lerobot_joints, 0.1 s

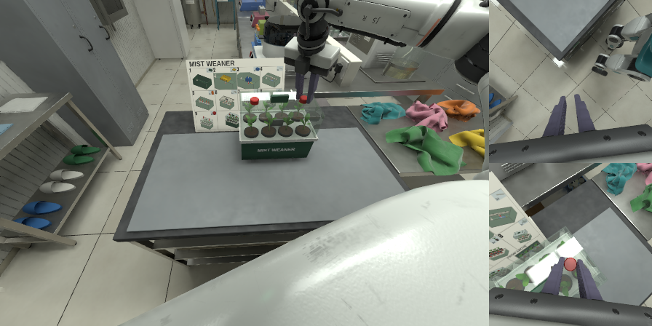R joints 109 54 -101 87 -99 97 -84, 540 -417 237, 15 -31 -94, -91 -42 0, 28. L joints 105 81 -72 123 111 -115 -10, 311 360 290, 0 0 -100, -84 -54 -1, 20. Torso joints 366. Base. Head -23 52. Camera 139 -29 529, 57 -24 -78, -39 -92 0
{"right_j1.pos": 109.0, "right_j2.pos": 53.7, "right_j3.pos": -101.4, "right_j4.pos": 87.0, "right_j5.pos": -99.4, "right_j6.pos": 96.9, "right_j7.pos": -84.4, "right_grip.pos": 22, "left_j1.pos": 104.7, "left_j2.pos": 80.7, "left_j3.pos": -72.0, "left_j4.pos": 123.0, "left_j5.pos": 110.9, "left_j6.pos": -115.4, "left_j7.pos": -9.8, "left_grip.pos": 15, "t1.pos": 366.0, "forward.pos": 0.0, "left.pos": 0.0, "turn_left.pos": 0.0, "pan.pos": -22.7, "tilt.pos": 51.5}

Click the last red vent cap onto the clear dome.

{"right_j1.pos": 108.9, "right_j2.pos": 53.6, "right_j3.pos": -101.4, "right_j4.pos": 87.0, "right_j5.pos": -99.4, "right_j6.pos": 96.9, "right_j7.pos": -84.2, "right_grip.pos": 34, "left_j1.pos": 104.7, "left_j2.pos": 80.7, "left_j3.pos": -72.0, "left_j4.pos": 122.9, "left_j5.pos": 110.8, "left_j6.pos": -115.3, "left_j7.pos": -9.8, "left_grip.pos": 15, "t1.pos": 366.3, "forward.pos": 0.0, "left.pos": 0.0, "turn_left.pos": 0.0, "pan.pos": -22.6, "tilt.pos": 51.5}
